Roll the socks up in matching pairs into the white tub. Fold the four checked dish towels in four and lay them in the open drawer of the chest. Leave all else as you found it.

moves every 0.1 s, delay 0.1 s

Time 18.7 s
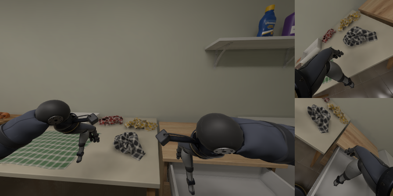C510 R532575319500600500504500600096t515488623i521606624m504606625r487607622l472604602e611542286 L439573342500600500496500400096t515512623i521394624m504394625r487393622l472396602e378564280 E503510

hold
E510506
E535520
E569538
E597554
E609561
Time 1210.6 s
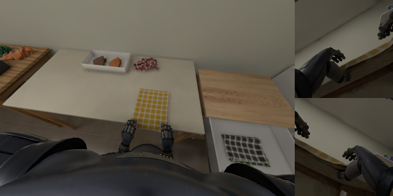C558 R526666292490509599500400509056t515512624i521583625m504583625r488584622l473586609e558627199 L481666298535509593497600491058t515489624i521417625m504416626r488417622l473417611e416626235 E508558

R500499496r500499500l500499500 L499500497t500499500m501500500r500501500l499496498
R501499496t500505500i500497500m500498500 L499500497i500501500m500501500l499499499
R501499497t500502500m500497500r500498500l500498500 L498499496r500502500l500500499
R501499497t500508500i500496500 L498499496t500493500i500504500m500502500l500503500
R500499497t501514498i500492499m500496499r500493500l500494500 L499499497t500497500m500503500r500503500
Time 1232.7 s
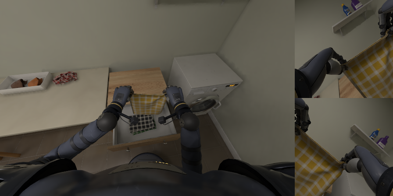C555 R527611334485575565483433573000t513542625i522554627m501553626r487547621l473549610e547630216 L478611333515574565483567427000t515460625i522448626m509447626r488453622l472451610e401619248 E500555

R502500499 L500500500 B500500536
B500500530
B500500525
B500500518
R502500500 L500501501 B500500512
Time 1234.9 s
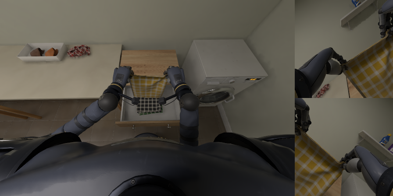C564 R528608336485575565483433573000t513542625i522554627m501553626r487547621l473549610e548627219 L479608336516574565483567428000t515460625i522448626m509447626r488453622l472451610e401616249 E500564

R501506493499500500500e509499491 L500506492499499500500
R501507491e513499490 L501508490
R501508491499500500500e513498490 L501508490499499500500
R502508491499500499500e512498490 L501509491498499501500
R501508491498500499500e512497490 L500509491
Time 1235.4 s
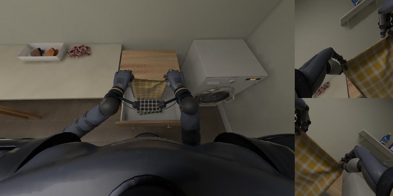C564 R528612333485575564484434574000t513542625i522554627m501553626r487547621l473549610e552627215 L479611332515575564484566426000t515460625i522448626m509447626r488453622l472451610e402617245 E500564

R501509492e511497489 L500509491499499500500
R501510492499500500500e511497489 L500510490499499500500
R501511491499500500500e511497489 L501510490498499500500
R501510490498500499500e512496489 L501510490
R501511490e514495489 L501511491499499501500
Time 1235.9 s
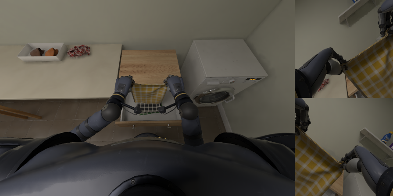C564 R528617328486577562483436575000t513542625i522554627m501553626r487547621l473549610e558625209 L480617327513577562485564424000t515460625i522448626m509447627r488453622l472451610e402618239 E500564

R501511491499500500500e516495490 L500512490498499501500
R501513491498500500500e517495491 L500512490498499500500
R501513490e517495491 L501513490498499500500
R501513490498500499500e516495491 L501514490498499501500
R501514490e515495492 L500514490499499501500
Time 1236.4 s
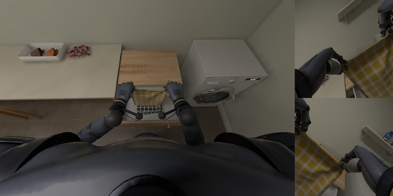C564 R529623322486579560483439577000t513542625i522554627m501553626r487547621l473549610e566622203 L480623322512579560486561422000t515460625i522448626m509447627r488453622l472451610e403618233 E500564

R501515490498500500500e514494491 L500515489498498500500
R501516490498500499500e513493492 L500516489
R501516490498501499500e511493492 L501516489498499501500
R501517489498501499500e509493491 L500517489497499501500
R501519488497501500500e505494490 L500519489497498500500
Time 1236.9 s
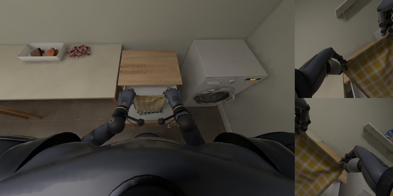C564 R529632317488581557483442579000t513542625i522554627m501553626r487547621l473549610e573619199 L481632316509581558487558420000t515460625i522448626m509447627r488453622l472451610e404618226 E500564

R500520488497501500500e499494488 L500520488497498500500
R500520490497502499500e494494489 L500520489497499501500
R500520492497502499500e492495491 L500520492497499501500
R500521497497501499500e493499496 L500520497497499500500
R500521502497500499500 L500521503497499500500
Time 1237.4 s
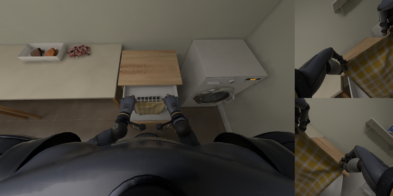C564 R529643312490584553485446583000t513542625i522553627m501553626r487547621l473549610e572616193 L481643310507584553489554416000t515460625i522448626m509446627r488453622l472451610e406618221 E500564

R500520510497500500500 L499520510497499501500
R501519516497500500500 L499519516
R501515519 L499515520498500500500
R500510520499501499500 L499510520
R500507521 L499506521
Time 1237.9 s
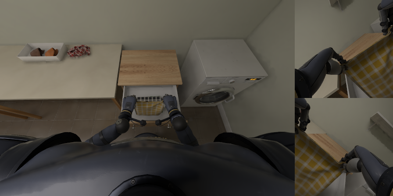C564 R529653318490586549484450585000t513542625i522553627m501553626r487547621l473549610e570620200 L481653317507587550489550414000t515460625i522448626m509446627r488453622l472451610e408620224 E500564

R499505522 L499505522
R500504524 L499504524500499500500e504504520
R500504525 L499503526
R500504525 L499503526
R500503524500501500500 L499504525
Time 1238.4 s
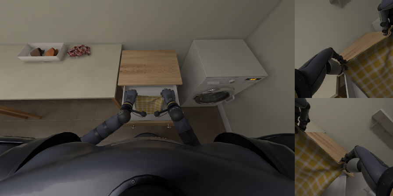C564 R529656332491587549485450585000t513542625i522553627m501553626r487547621l473549610e569626214 L480656331506587549490550414000t515460625i522448626m509446627r488453622l472451610e411623235 E500564

R499503523 L499504522500499500500
R499505521 L499505521
R500507519 L499506520
R501508518500501500500 L499508519
R500509517 L499509517e505501512
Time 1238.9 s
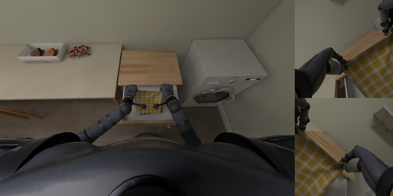C564 R528659342492587549486450585000t513542625i522553627m501553626r487547621l473549610e568628223 L480659341506587549491550414000t515460625i522448626m509446627r488453622l472451610e414624242 E500564

R500511516 L498510516500499500500e505501512
R500512515 L499512515e507501510
R500512514 L499512515e508502509
R501512513500501500500 L499512513e508502508
R501512512 L499512512501499501500e507502508
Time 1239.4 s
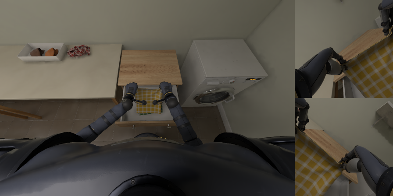C564 R528666351492587549487450586000t513542625i522553627m501553626r487547621l473549610e564630232 L480666350506587549491549414000t515460625i522448626m509446627r488453622l472451610e418625248 E500564

R500512511 L499511512e508501508
R500511510 L499511511
R500511509 L499511510
R500511509 L499511509
R500510509 L499510508
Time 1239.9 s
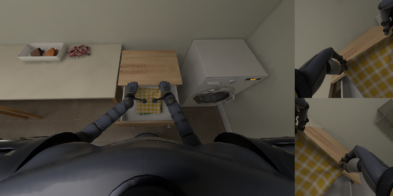C564 R528672356492587549487450586000t513542625i522553627m501553626r487547621l473549610e562630237 L480672355505587550492550414000t515460625i522448626m509446627r488453622l472451610e422626251 E500564

R501510507 L499510508
R501510507 L500510508
R500511506 L499510507
R500511506 L499510507
R501510506 L499510507
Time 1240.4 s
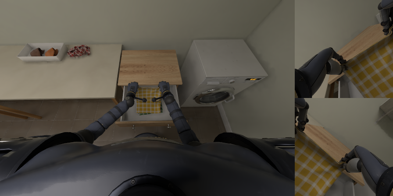C564 R528678360492587549487450586000t513542625i522553627m501553626r487547621l473549610e559630241 L479678359505587550492550414000t515460625i522448626m509446627r488453622l472451610e426626253 E500564

R501510506 L499510506
R500510505 L499509505
R500506503 L499506503
hold
hold
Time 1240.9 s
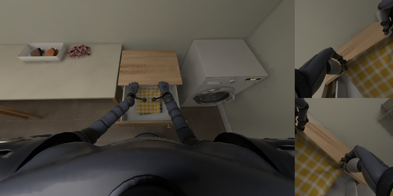C564 R528682363492587549487450586000t513542625i522553627m501553626r487547621l473549610e556630245 L479682361505587550492550414000t515460625i522448626m509446627r488453622l472451610e429627255 E500564

hold
hold
hold
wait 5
R501504499 L500504499499500500500
R501509498 L500508498
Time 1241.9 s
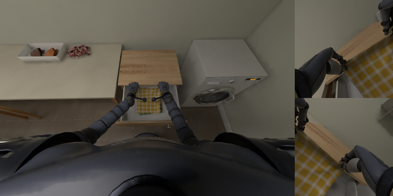C564 R528682363492587549487450586000t513542625i522553627m501553626r487547621l473549610e556630245 L479682362505587550492550414000t515460625i522448626m509446627r488453622l472451610e429627255 E500564

R500511498499500500500 L499510498499500500500
R500511497 L499511497499501500500
R501511496499500499500 L500511496499501500500
R501512495 L500511495
R500511494499499500500 L500511494499501500500
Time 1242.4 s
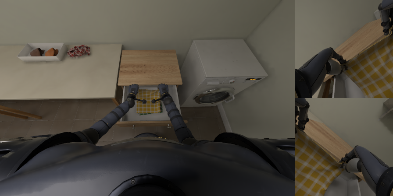C564 R528689361493587548487451586000t513542625i522553627m501553626r487547621l473549610e553630245 L480688360505587548491548413000t515460625i522448626m509446627r488453622l472451610e432627255 E500564

R501512493498499500500 L499512493498501500500e498500500
R501511492e504501497 L499512491498501500500
R501510490498500499500 L499511490498501500500
R501510486498499499500 L500510487497501501500
R500509484498499500500 L500510484
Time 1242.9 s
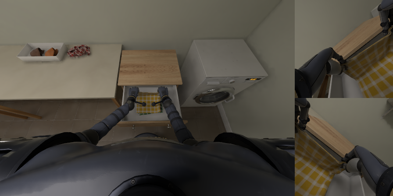C564 R528694356493589545485454588000t513542625i522553627m501553626r487547621l473549610e555630243 L480694355506589545489545411000t515460625i522448626m509446627r488453622l472451610e431627253 E500564

R500510483497500500500 L500510482498501500500
R501511483497500499500 L500511482497501500500
R501512484498499499500 L499512484497501500500
R500513485498499500500 L499513485498501501500
R500513486498499500500 L500514485498501501500
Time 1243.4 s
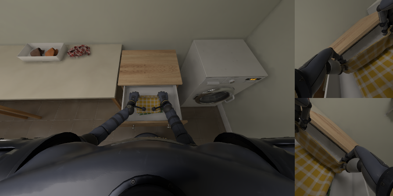C564 R528700348493591541484458589000t513542625i522553627m501553626r487547621l473549610e555630238 L480699347506591541487542410000t515460625i522448626m509446627r488453622l472451610e430628249 E500564

R501514486498499499500 L500514486497501500500
R501515486497500499500 L500514487497501500500
R501514487 L500514487
R501513488498499500500 L500514487498500501500
R500512488 L500513488
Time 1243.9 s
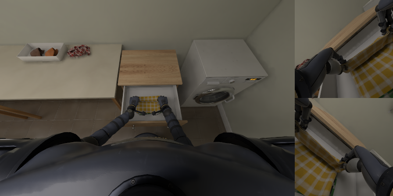C564 R528707340493592538483462591000t513542625i522553627m501553626r487547621l473549610e553630235 L480707339506592538486538409000t515460625i522448626m509446627r488453622l472451610e432629246 E500564

R501512489499500499500 L500512489498500500500e500499500
R500511490498500499500 L499511490
R500510491 L498510491499500500500
R501509491 L500510491
R501508492499500500500 L500508492499500500500
